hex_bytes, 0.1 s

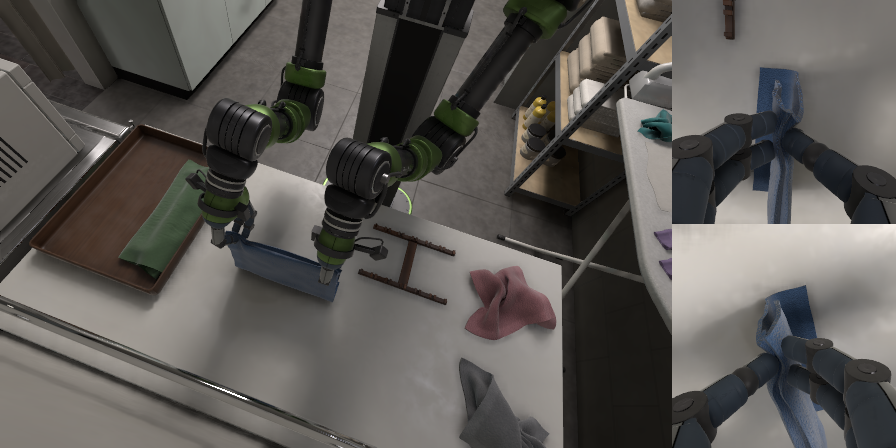R -143 597 301, 1 100 1, 50 -1 87, 2, tips 0 -12 145, 12 6 147, -12 7 148. L 45 597 235, 0 100 0, -33 0 -95, 2, tips 0 8 145, 12 -12 148, -12 -12 147. Base. Camera 1628, 8 87 48, 100 -9 0

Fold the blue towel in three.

7F979B871800800800FFF800800800800800800800800800801868872800800800FFF800800800800800800800800800800800800
